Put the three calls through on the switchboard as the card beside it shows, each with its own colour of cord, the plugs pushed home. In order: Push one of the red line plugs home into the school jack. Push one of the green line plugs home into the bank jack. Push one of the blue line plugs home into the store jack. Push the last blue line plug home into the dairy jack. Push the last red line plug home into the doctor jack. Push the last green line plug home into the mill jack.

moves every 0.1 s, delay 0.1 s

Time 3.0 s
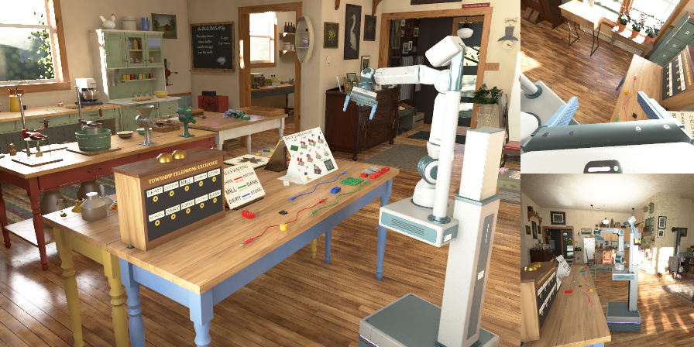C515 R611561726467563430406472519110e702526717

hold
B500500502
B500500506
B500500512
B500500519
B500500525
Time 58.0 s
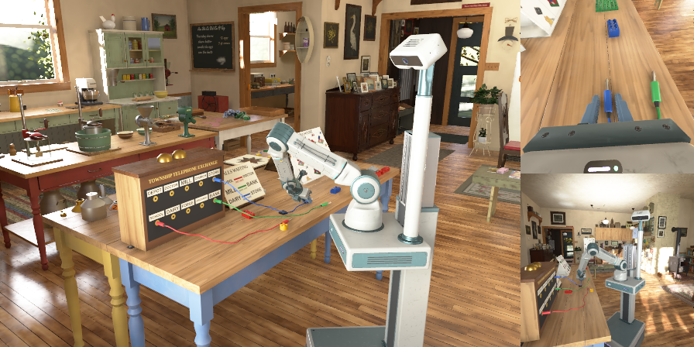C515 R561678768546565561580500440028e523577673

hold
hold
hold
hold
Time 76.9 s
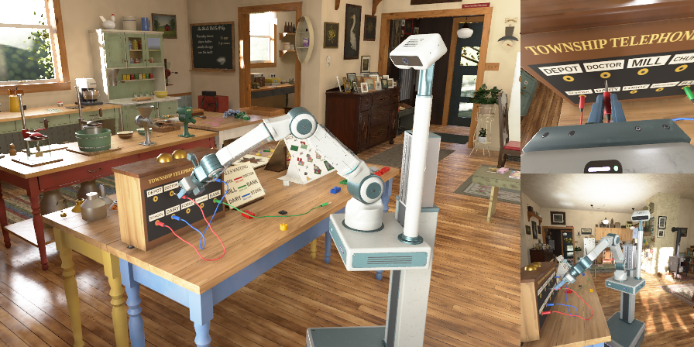C515 R424629649440565546561500579013e539555631

R493500506
R491500507
R490500508
R490499509
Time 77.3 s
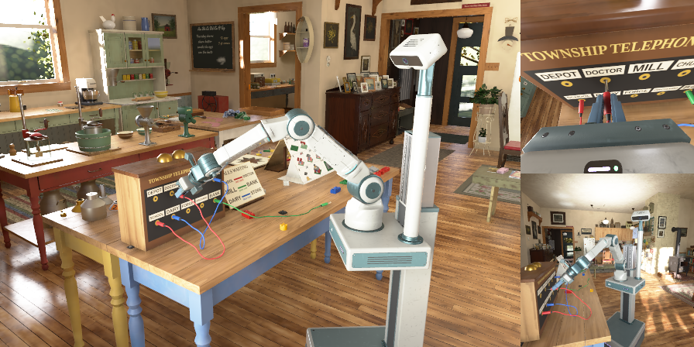C515 R420629652440565546561500579013e536557633

R491500510
R491500510
R491500511
R491500511
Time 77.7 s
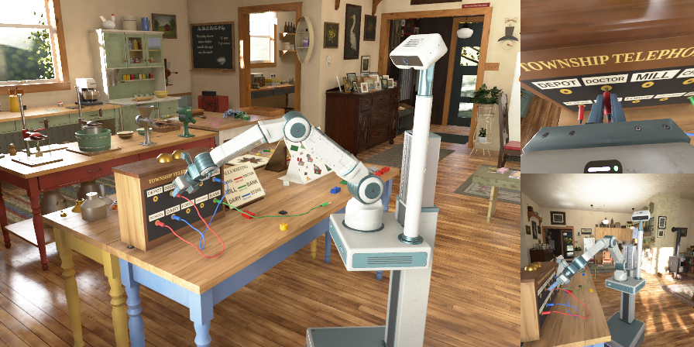C515 R417630654440565546560500580013e534559635

R491500512
R493500511
R494500511
R494500511501501501500
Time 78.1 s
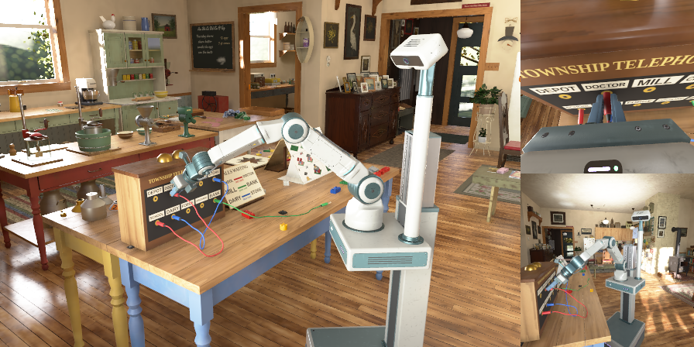C515 R416629656440566545560500580013e533560636

hold
R494500511
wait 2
R497500508
R499500505
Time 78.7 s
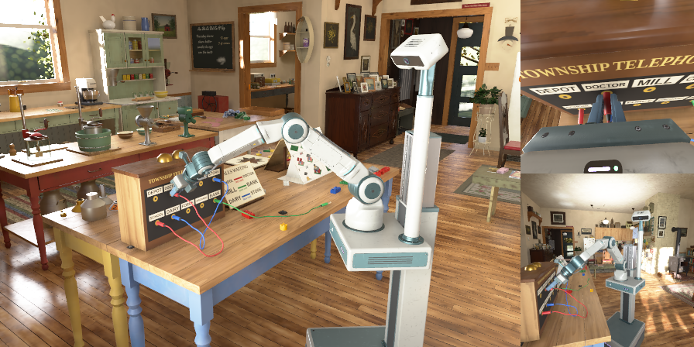C515 R415629656440566545560500580013e533560636

R501500502
R502500500
R502500500
R502499500
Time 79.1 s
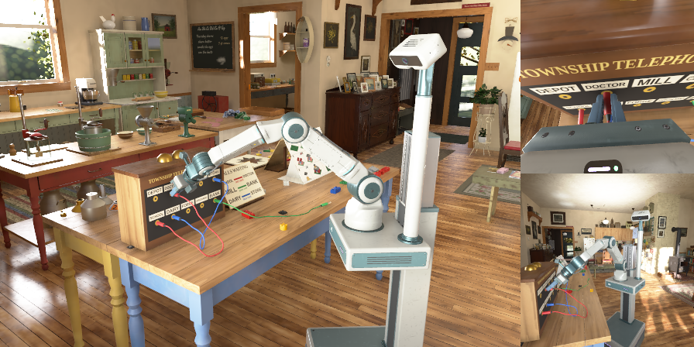C515 R416630656439565546560500580013e533560635

R502499500
R502499500
R501499500500500500500 B500500500
hold
hold
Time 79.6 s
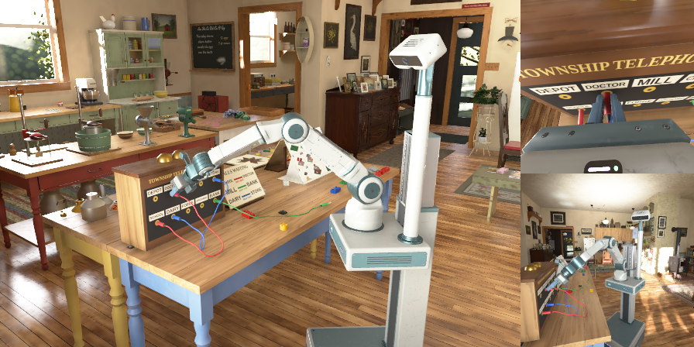C515 R416630655439565546560500580013e533560635

hold
R500500500500500500500
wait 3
R500499500500500500516
hold
hold
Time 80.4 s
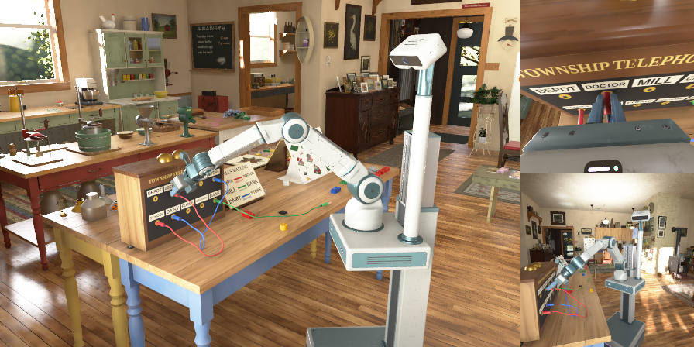C515 R415629655439565546560500580029e533560635

hold
hold
R503498498
R507494496
R513488492500501500500
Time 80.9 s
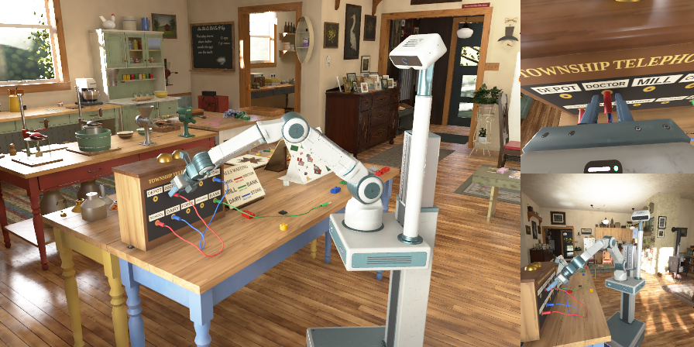C515 R416629655439565546560500580029e534559635

R519482489
R528476488500502500500
R539473491500505500500
R547475499500509500500
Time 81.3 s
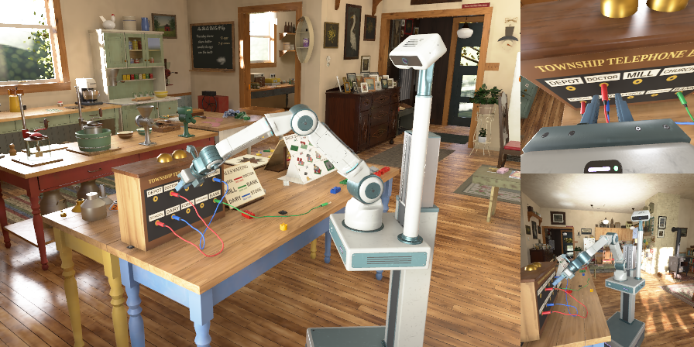C515 R428619650441565548563501577029e544549633

R552481509500513499500
R554487518500515499500
R553491524500516499500
R552495528500516500500
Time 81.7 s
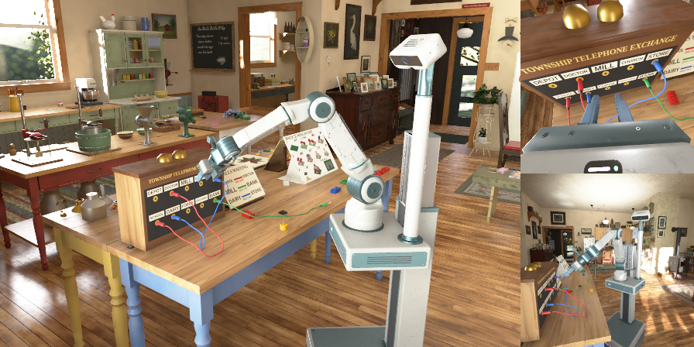C515 R450613657451565558577500564029e559539634

R552498530500516500500
R551501531500516499500
R550502532500516499500
R549504534500517499500
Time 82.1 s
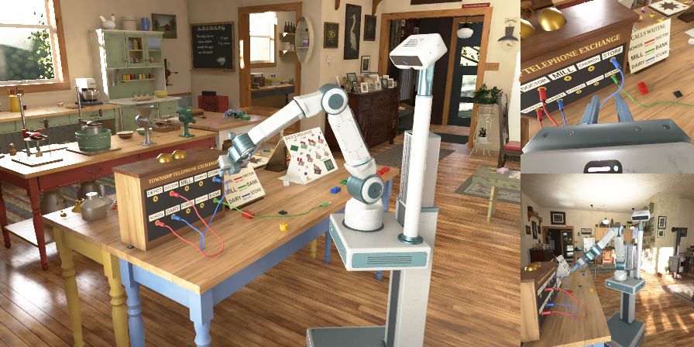C515 R471613669466565567589501545029e569533637

R549505534500516500500
R549507534500516500500
R549507534500516499500
R547509534500516499500
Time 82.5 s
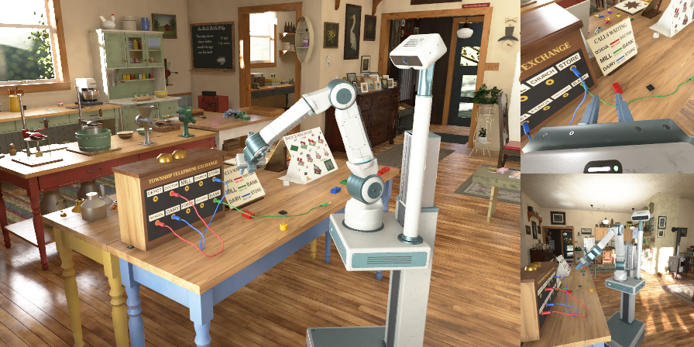C515 R492615684482565573597501523029e577530642

R547510534500516500500
R546511534499516500500
R546512534499516500500
R546514533500515499500
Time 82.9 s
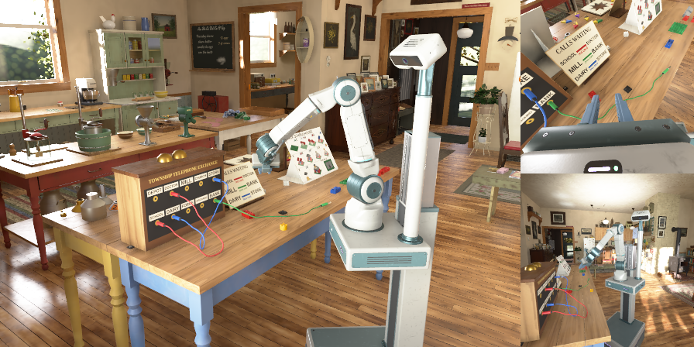C515 R511620699499566575600501501029e582528646

R545515533500515499500
R544516533500516500500
R544518532500516500500
R543519532500515500500
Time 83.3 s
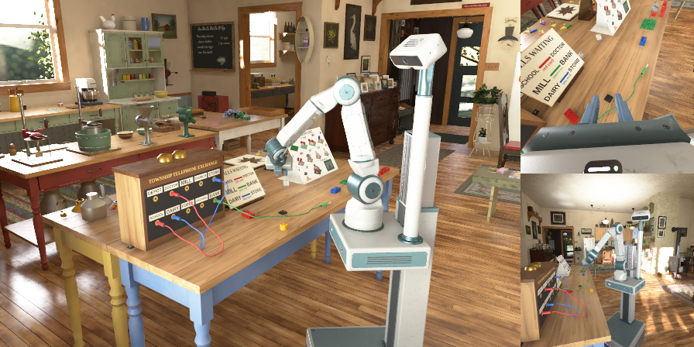C515 R530627713516566573598500478029e582528650

R542520532500515500500e486504503
R542523531500515500500
R541525530500515500500
R540526530499516500500
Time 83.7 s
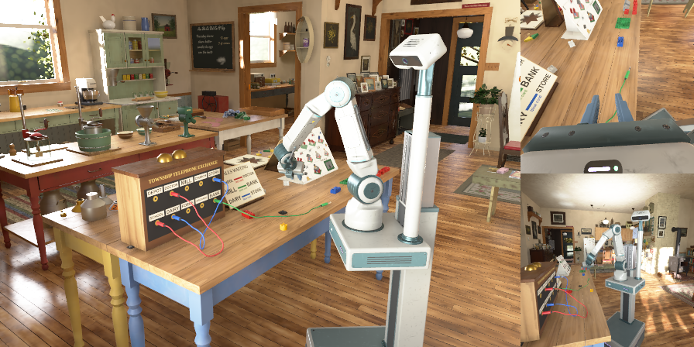C515 R547637726532566568590501457029e574531652

R538529530499516500500
R535532528500515500500
R534534527500515500500
R531537525500514500500
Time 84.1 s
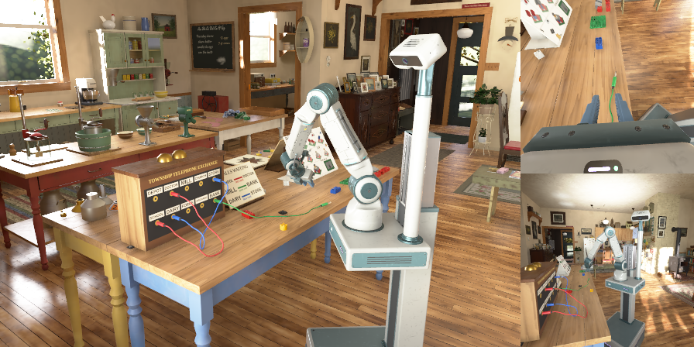C515 R563650739546567558578500438029e557539658

R528539524500513500500
R523538520500509500500
R517535515500505500500
R511527509500502500500
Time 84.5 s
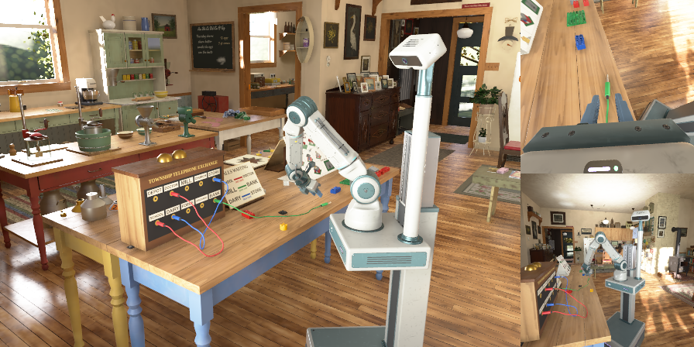C515 R573666748554567551569500427029e541553670

R506518505
R503509503
hold
hold
